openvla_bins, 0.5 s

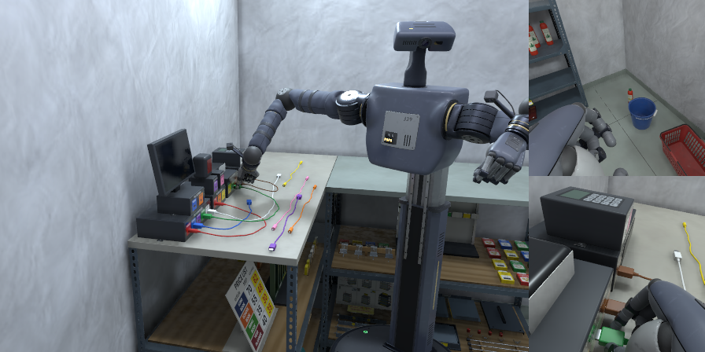R -111 38 1963, -44 79 42, 31 -30 90, 4, tips 12 33 123, 15 60 126, 7 45 62, -10 43 56, -22 42 51. L 494 11 1100, -45 76 46, 43 -26 86, 15, tips 17 -26 106, 17 -68 108, 7 -44 74, -10 -40 66, -21 -39 60. Base. Camera 636, 0 -96 -29

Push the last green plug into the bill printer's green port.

123 129 126 128 128 128 0 128 127 129 128 128 128 128 128 128 128 128 128 128 128 128 128 128 128 128 128 128 40 128 128 128 128 128 128 128 128 128 128 128 128 128 128 128 128 128 128
